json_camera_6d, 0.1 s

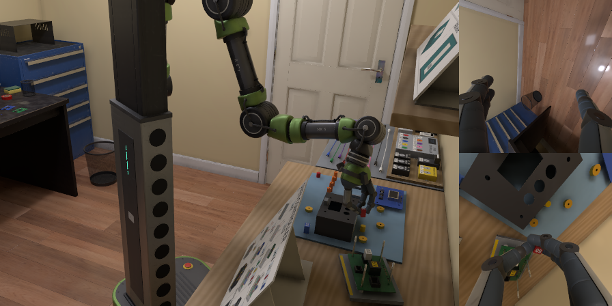R 384 164 1237, 25 89 38, 88 -37 29, 0, tips 0 -9 143, 12 -4 141, -12 13 147. L -439 -200 2231, 16 41 90, -28 89 -36, 126, tips 0 75 145, 12 -74 147, -12 -74 147. Base. Camera 1620, 3 -91 -41
{"right": {"position": [0.384, 0.164, 1.237], "rotation": [-0.402, -0.259, 0.878, 0.880, -0.375, 0.292], "gripper": 0.000, "thumb": [0.000, -0.009, 0.143], "index": [0.012, -0.004, 0.141], "middle": [-0.012, 0.013, 0.147]}, "left": {"position": [-0.439, -0.200, 2.231], "rotation": [0.946, 0.195, -0.258, -0.281, 0.889, -0.360], "gripper": 0.126, "thumb": [0.000, 0.075, 0.145], "index": [0.012, -0.074, 0.147], "middle": [-0.012, -0.074, 0.147]}, "base": [0.000, 0.000, 0.000]}

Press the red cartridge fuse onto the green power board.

{"right": {"position": [0.359, 0.173, 1.213], "rotation": [-0.679, -0.272, 0.683, 0.725, -0.401, 0.561], "gripper": 0.000, "thumb": [0.000, 0.012, 0.133], "index": [0.012, -0.013, 0.135], "middle": [-0.012, -0.021, 0.127]}, "left": {"position": [-0.439, -0.200, 2.231], "rotation": [0.946, 0.194, -0.258, -0.281, 0.889, -0.361], "gripper": 0.126, "thumb": [0.000, 0.075, 0.145], "index": [0.012, -0.074, 0.147], "middle": [-0.012, -0.074, 0.147]}, "base": [0.000, 0.000, 0.000]}
